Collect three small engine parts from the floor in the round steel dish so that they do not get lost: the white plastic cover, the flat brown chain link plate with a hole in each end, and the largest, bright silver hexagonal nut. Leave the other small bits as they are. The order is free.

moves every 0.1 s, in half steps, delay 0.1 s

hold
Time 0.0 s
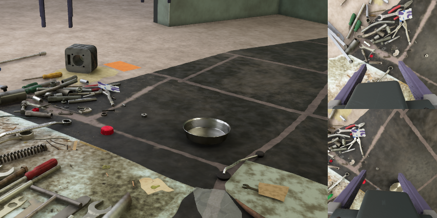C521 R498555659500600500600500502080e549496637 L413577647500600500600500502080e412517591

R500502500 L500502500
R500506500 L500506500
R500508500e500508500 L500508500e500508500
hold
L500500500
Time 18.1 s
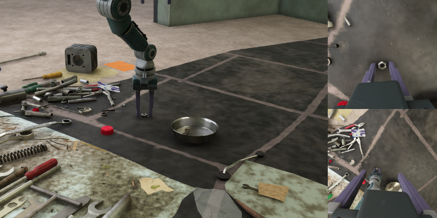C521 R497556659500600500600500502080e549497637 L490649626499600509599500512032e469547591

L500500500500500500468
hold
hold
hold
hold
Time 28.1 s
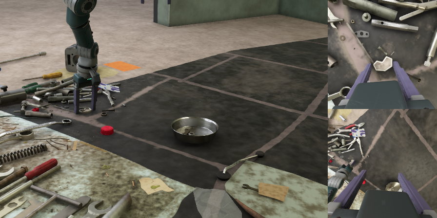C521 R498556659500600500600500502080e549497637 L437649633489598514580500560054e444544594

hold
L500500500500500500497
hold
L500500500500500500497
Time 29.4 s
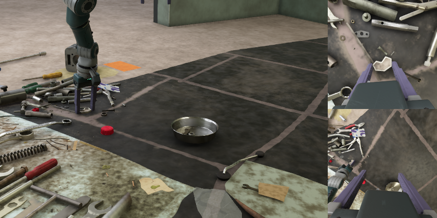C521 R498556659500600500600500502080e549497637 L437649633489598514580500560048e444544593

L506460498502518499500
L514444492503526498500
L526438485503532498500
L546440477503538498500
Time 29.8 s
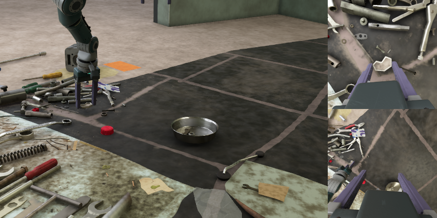C521 R497556659500600500600500502080e549497637 L439640632492598517587498549048e432541584

L565458470505540496500e466480469
L577478466505540496500
L581492465505540496500
L581498465505538496500
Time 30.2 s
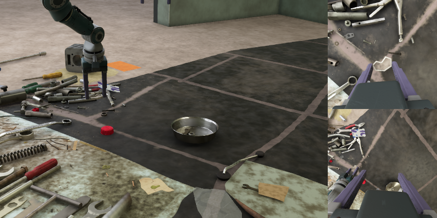C521 R497556659500600500600500502080e549497637 L452632627499598521597496523048e428538578

L581500465505538496500
L582502462503538498500
L580500463503538498500
L579500464505538496500
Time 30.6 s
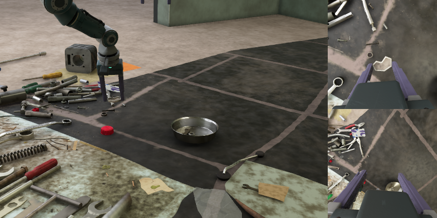C521 R497556659500600500600500502080e549497637 L468633619507597523600494496048e432541575

L579500464505540496500
L580500463505540496500
L580500466505538496500
L581500465503538498500
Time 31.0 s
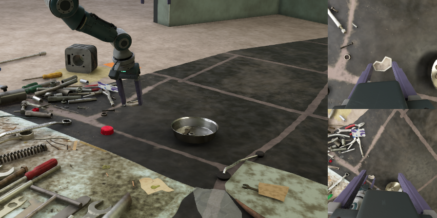C521 R497556659500600500600500502080e549497637 L485632612516596523595492468048e438544573

L579500464503538498500
L579500464505538496500e532514508
L580500463505538496500e536514510
L579500464503538498500
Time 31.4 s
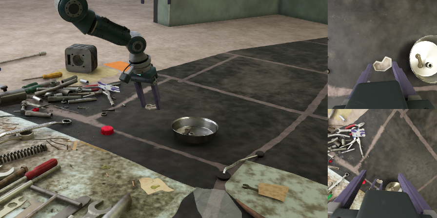C521 R498556659500600500600500502080e549497637 L501633604524595521582492444048e444546575

L580498463503540498500
L580500463505538496500
L579500464505538496500
L579500464505538496500
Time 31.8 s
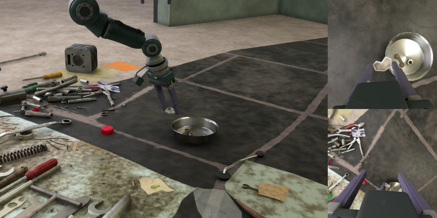C521 R498556659500600500600500502080e549497637 L518633597530594517564493423048e454549576

L575500467504536499500
L568504470504532499500
L553510477503528498500
L533512484502520499500
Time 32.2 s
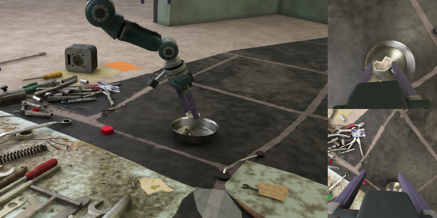C521 R498556659500600500600500502080e549497637 L533633591535593512543495410048e465549578

L512508493
hold
L497500500499500498500
L500500500
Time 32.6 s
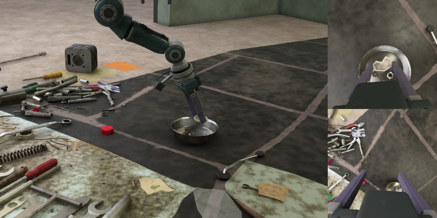C521 R498556659500600500600500502080e549497637 L535635589536593510537495407048e467549579

hold
L500502500
L500522500
L500544500
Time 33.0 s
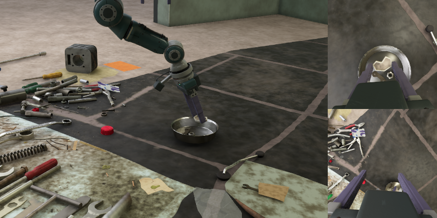C521 R498556659500600500600500502080e549497637 L535635589536593510537495407048e468549579

L502546499
L502538499
L499522498
hold
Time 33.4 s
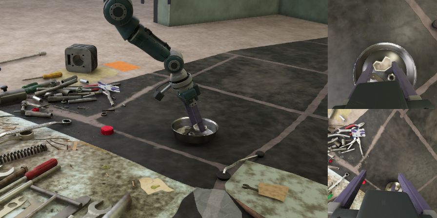C521 R498556659500600500600500502080e549497637 L536644589536593510537495407048e476548579

hold
hold
L500500500
L503500500500500500509
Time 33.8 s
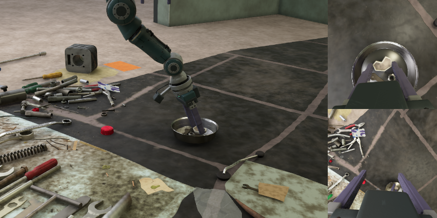C521 R497556659500600500600500502080e549497637 L535644589536593510537495407048e476548579

hold
L500500500
hold
hold
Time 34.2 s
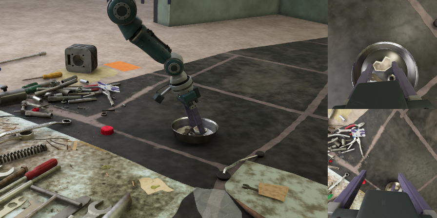C521 R498556659500600500600500502080e549497637 L536644589537593510537495407051e476548579

hold
hold
hold
L497474500
L492448499
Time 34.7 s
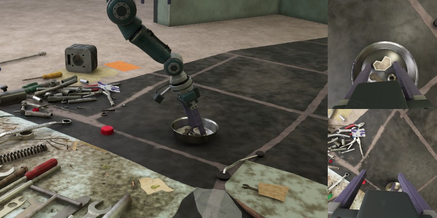C521 R498556659500600500600500502080e549497637 L535644589536593510537495407057e474548579

L475428497e414508501
L459422493e413502502
L447424490
L439432489
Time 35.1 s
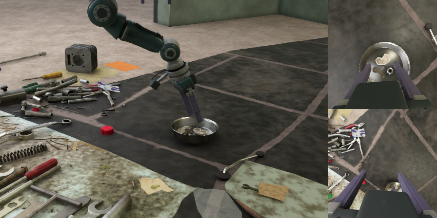C521 R497556659500600500600500502080e549497637 L530629588536593510537495407057e456549578

L441444490
L451454492
L471472495
hold
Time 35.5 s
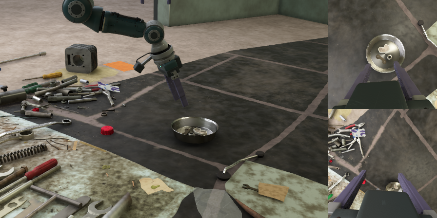C521 R497556659500600500600500502080e549497637 L519618586536593510537495407057e443546577

L500498500
hold
hold
hold
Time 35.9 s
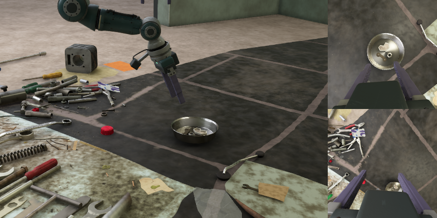C521 R498556659500600500600500502080e549497637 L518617586537593510537495407057e443546577

hold
hold
hold
hold
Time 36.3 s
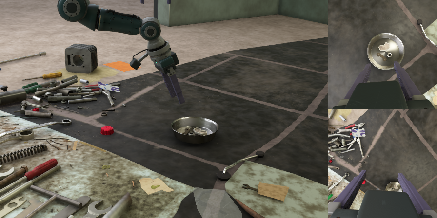C521 R497556659500600500600500502080e549497637 L518617586536593510537495407057e443546577

hold
hold
hold
hold
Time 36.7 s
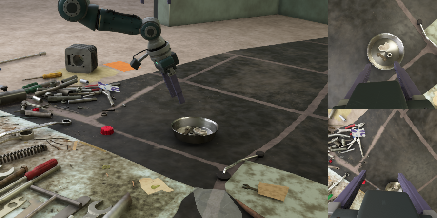C521 R497556659500600500600500502080e549497637 L518617586536593510537495407057e443546577

hold
hold
hold
hold
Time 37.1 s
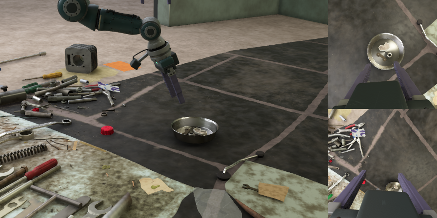C521 R497556659500600500600500502080e549497637 L518617586536593510537495407057e443546577

done
